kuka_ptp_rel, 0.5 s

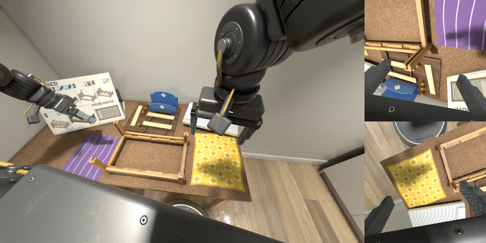R joints 132 6 -85 124 -70 39 -143, 316 -20 377, 0 0 -100, 0 100 0, 110. L joints 34 103 -36 113 -65 26 102, 360 529 226, 22 -38 -90, 21 92 -33, 110. Torso joints 727. Base. Camera 124 21 638, 62 16 -77, 26 -97 0

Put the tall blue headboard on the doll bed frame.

R: PTP_REL {A1 0.07, A2 0.00, A3 0.06, A4 -0.01, A5 -0.01, A6 0.08, A7 0.03}
L: PTP_REL {A1 17.78, A2 -11.59, A3 -14.02, A4 1.40, A5 -2.83, A6 -0.95, A7 -13.16}
